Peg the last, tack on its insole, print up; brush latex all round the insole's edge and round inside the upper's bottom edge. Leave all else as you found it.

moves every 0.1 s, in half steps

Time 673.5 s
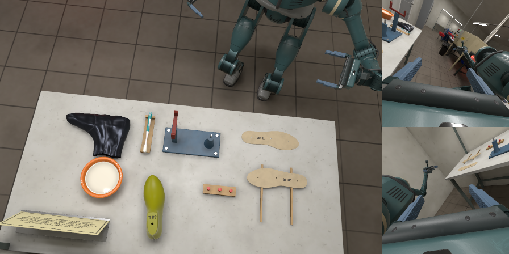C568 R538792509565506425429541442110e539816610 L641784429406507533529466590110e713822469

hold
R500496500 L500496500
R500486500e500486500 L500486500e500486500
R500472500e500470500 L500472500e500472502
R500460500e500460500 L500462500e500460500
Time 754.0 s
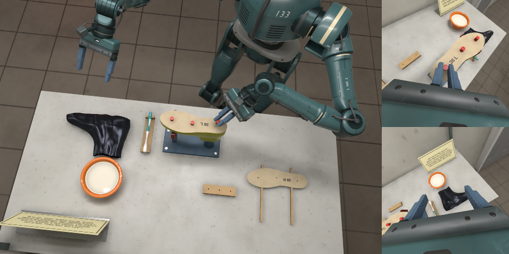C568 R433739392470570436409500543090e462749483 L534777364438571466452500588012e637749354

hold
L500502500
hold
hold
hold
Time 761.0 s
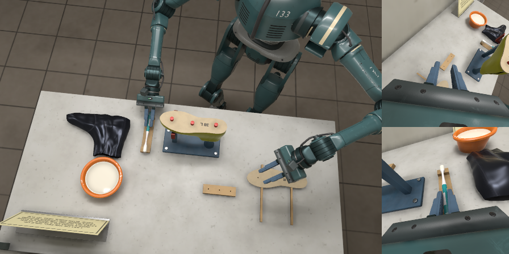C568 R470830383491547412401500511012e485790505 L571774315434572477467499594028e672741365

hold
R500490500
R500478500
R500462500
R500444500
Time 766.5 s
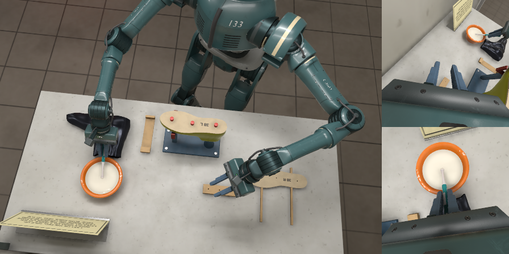C568 R430814347493588453401497510012e443772447 L530774305434572478468499595028e631741353

R500510500
hold
hold
R500490500
R500480500
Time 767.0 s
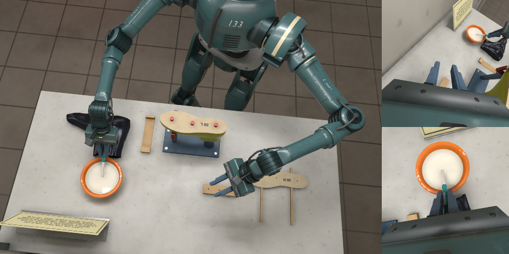C568 R430813347493588453401497510012e444772447 L530774305434572478468499595028e631741353

R500464500
R502452500500498500500
R514448503500492500500
R532448505500486500500
R553448509498478500500
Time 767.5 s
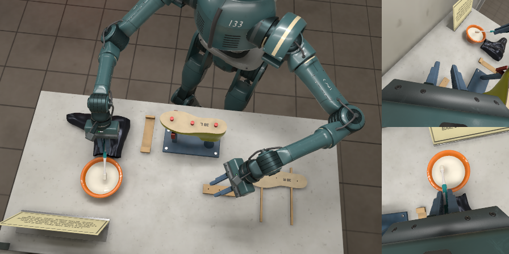C568 R435800348497588452400497502012e441768448 L530774305434572478468499595028e631741353

R571448512498472498500
R579448515498468498500
R583444515498464498500
R587444518498464498500
R587442518496464498500
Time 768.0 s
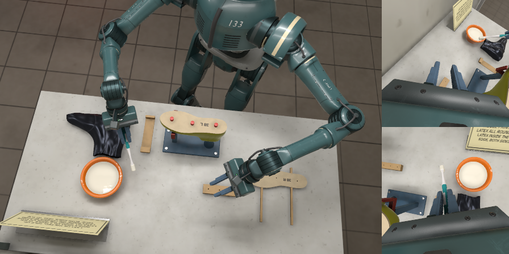C568 R457785353513586451405498470012e439766449 L530774305434572478468499595028e631741353

R587440516496464498500e505492484
R585440516498464498500e510490477
R585444518498464498500
R585446520498464498500
R585450520498464498500
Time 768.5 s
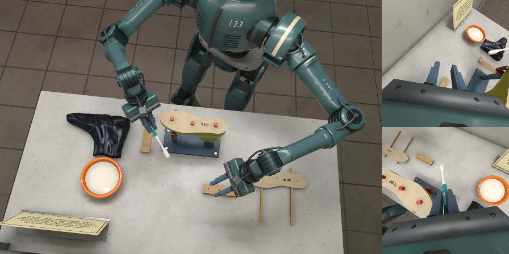C568 R481770358530585457420498440012e441763443 L530774305434572478468499595028e631741353

R585456518498464498500
R585464520498466498500
R585470520498466498500
R585478520498464498500
R584488522498464496500
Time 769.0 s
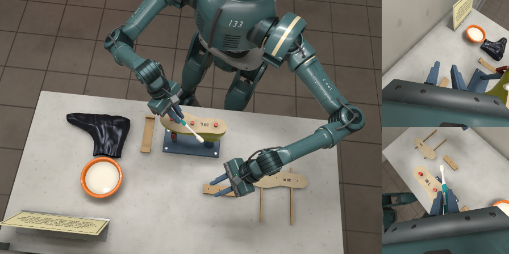C568 R504761364544584468445497416012e447759434 L530774305434572478468499595028e631741353

R580498521498466496500e532508475
R573504518500470498500e532510477
R555508515500476498500e526508482
R535508509500484498500
R516506503500492498500
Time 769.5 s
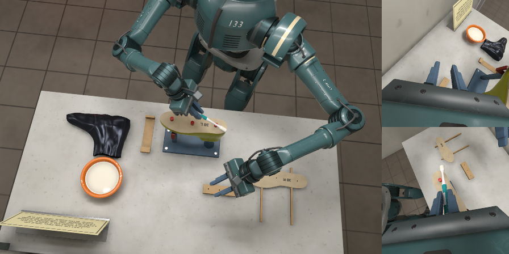C568 R520763368552583479465498406012e454761429 L530774305434572478468499595028e631741353

R504502500
hold
hold
R500508500500502500500
R500516502
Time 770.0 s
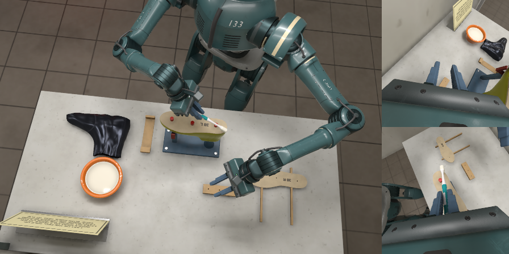C568 R520764368552583479465498406012e454761429 L530774305434572478468499595028e631741353

R500520502500504500500
R500518502
R503514512502502502500
R504508520
R506504525502500502500
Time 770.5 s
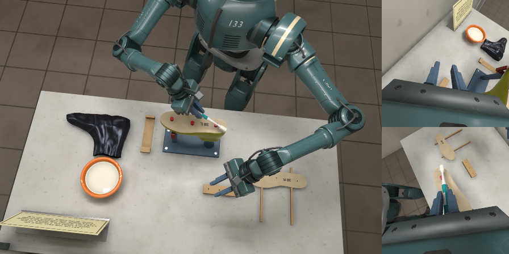C568 R520768371551583478463498407012e453764431 L530774305434572478468499595028e631741353

R506502527
R502502526502500502500
R498502526
R492500523
R484500519
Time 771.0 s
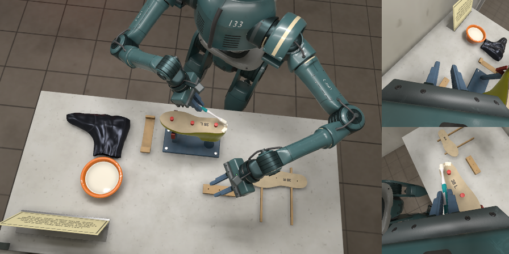C568 R520768378550584479463499407012e451766434 L530774305434572478468499595028e631741353

R479500514
R473500512
R467500509
R463502507
R457502504500500502500
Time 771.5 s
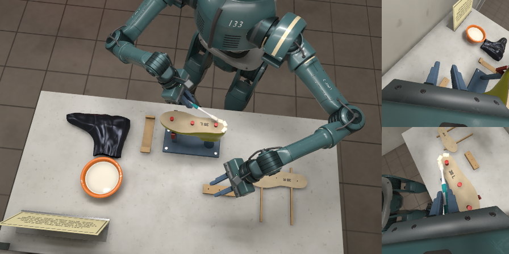C568 R511768380550584479463498407012e446766440 L530774305434572478468499595028e631741353

R456502502e486502519
R456502502
R456502502
R456500502
R455500504
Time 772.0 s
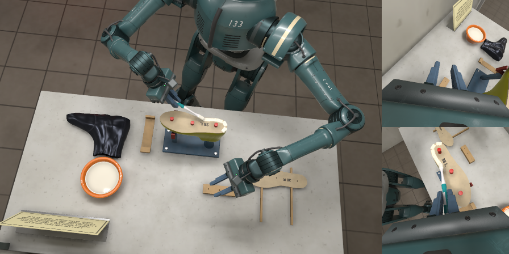C568 R499768381550584479463498407012e441766445 L530774305434572478468499595028e631741353

R459502508502500502500
R461502513
R461502515e477490528
R460502517e471482534
R460500519e473484534
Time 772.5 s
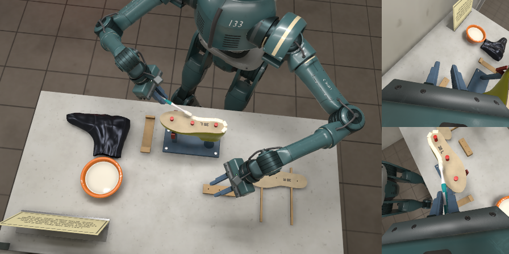C568 R488769385549585479463499407012e435764453 L530774305434572478468499595028e631741353

R460500517
R461500513
R461502511
R459502506
R458502502
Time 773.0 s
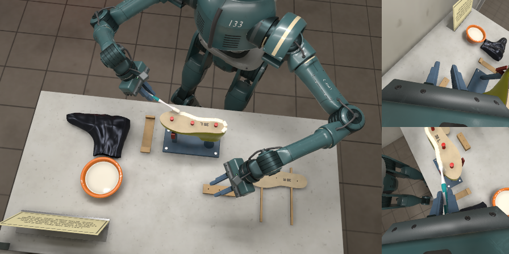C568 R476769388549585479463499407012e431763460 L530774305434572478468499595028e631741353

R458502500502500502500
R460502498
R460502494
R463502491
R469502485500500502500
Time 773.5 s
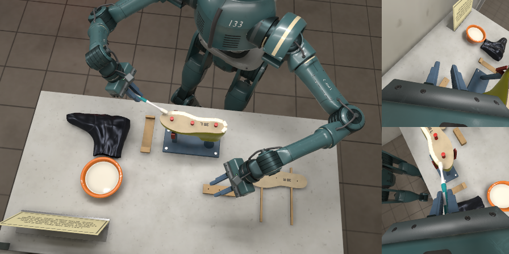C568 R466769386549585480463499407012e430761462 L530774305434572478468499595028e631741353

R476502482e497484492
R486502479e497482492
R492500479e497482490
R495494486
R498486496
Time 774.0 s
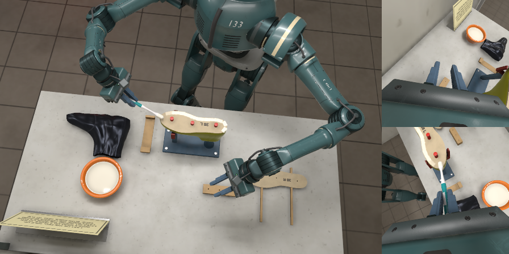C568 R463769382548585480463499407012e429757459 L530775305434572478468499595028e631741353

R502474500
R502468500
R500472500
R500482500
R500490500
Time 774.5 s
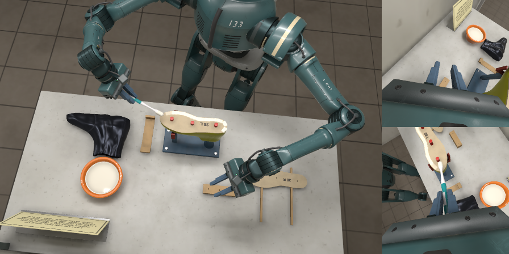C568 R463762382548585480463499407011e429753458 L530774305434572478468499595028e631741353

hold
hold
hold
R496500496500508502500
R493498491500518502500
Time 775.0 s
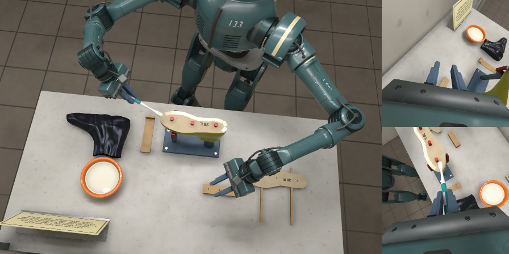C568 R462762381547586478459498409011e429753458 L530774305434572478468499595028e631741353

R483500482502530504500
R474506472502538504500
R465518463501544506500
R456530456501548506500
R448544449502550504500
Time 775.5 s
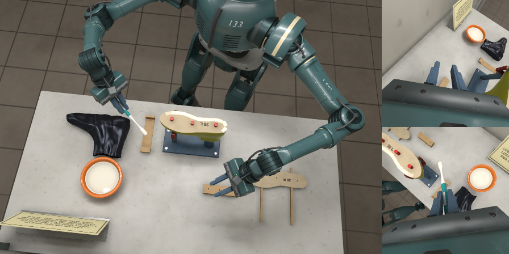C568 R453766371531588464427497431011e429753458 L530774305434572478468499595028e631741353

R445556445504550504500
R445564443503548506500
R445568443503546506500
R447572445504548504500
R448574451504548502500
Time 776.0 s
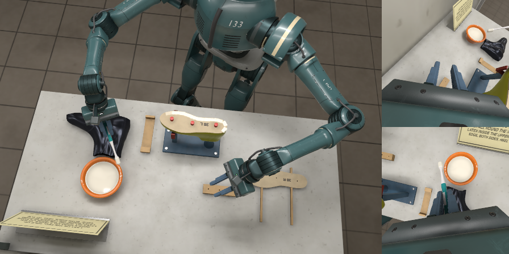C568 R438785356510590458404497471011e432756452 L530774305434572478468499595028e631741353

R456572458504548502500
R463568465506548505500
R472564475504540502500
R481560484504532502500
R491558493502520502500
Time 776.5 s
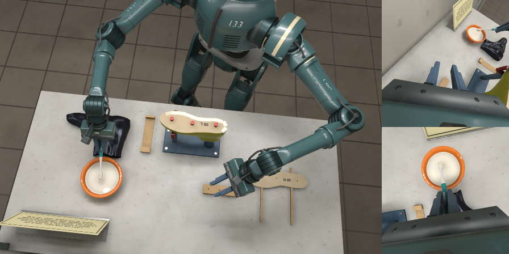C568 R430803348493592462400495508011e439760445 L530774305434572478468499595028e631741353

R496556498500510500500
R500552500
R500546500
R500534500
R500522500
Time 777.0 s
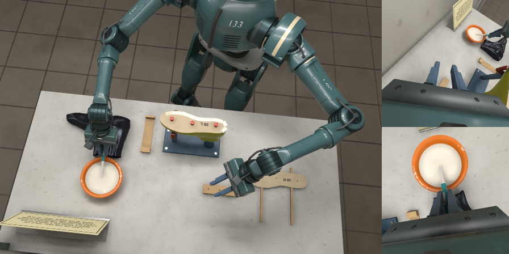C568 R430815348492592462401496511011e441765444 L530774305434572478468499595028e631741353

hold
hold
hold
hold
R500490500
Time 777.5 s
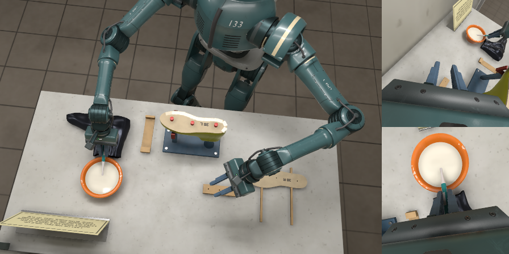C568 R430815348492592462401496510011e441765444 L530774305434572478468499595028e631741353

R500480500
R500464500
R502454500502498500500
R506446501500494500500
R516446501498486500500e492488505
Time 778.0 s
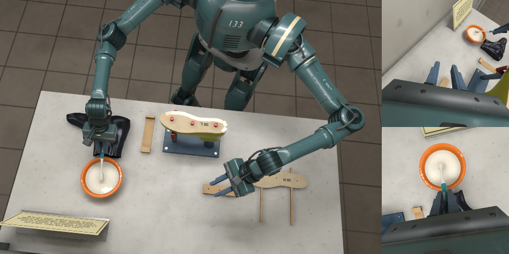C568 R431804348493592461400496507011e439761444 L530774305434572478468499595028e631741353

R530448507498478500500e491494509
R543448510498472500500
R559444515496466500500
R573444518496466498500
R580444521498468498500
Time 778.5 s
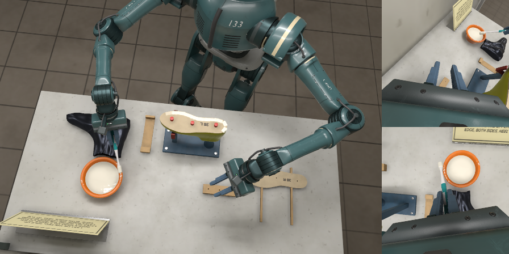C568 R446788353505591458402495478011e436759448 L530774305434572478468499595028e631741353

R586444522498468498500
R588444522496470498500
R588446522496472498500
R590448524498472498500
R592450524498472498500
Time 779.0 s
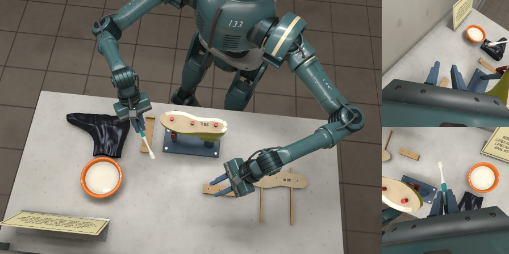C568 R471774359518589459412495452011e436756446 L530774305434572478468499595028e631741353

R594452524498474498500
R596456527498472498500
R596460527498470496500
R594462526498470496500
R596468527498468498500
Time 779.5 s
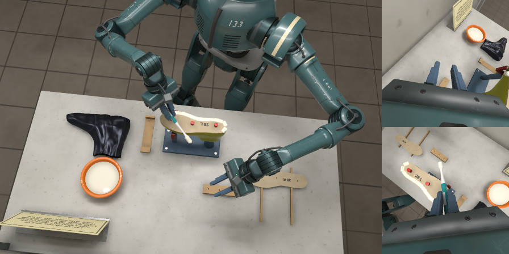C568 R497762367530588464429496430011e440753439 L530774305434572478468499595028e631741353

R594476528496468498500e531502467
R590488528496466496500e531508471
R578500523499464494500e528512476
R563514520498466496500
R549524516498470496500
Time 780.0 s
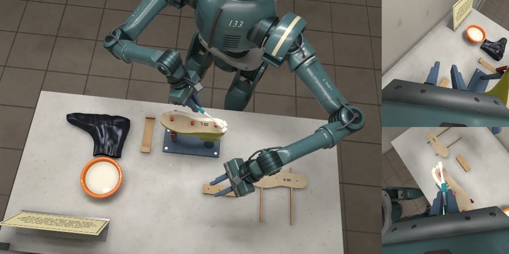C568 R518762374543586473455495411011e447755432 L530774305434572478468499595028e631741353

R531524511500476496500
R516518505500484498500
R506510503
R502502500500498500500
hold
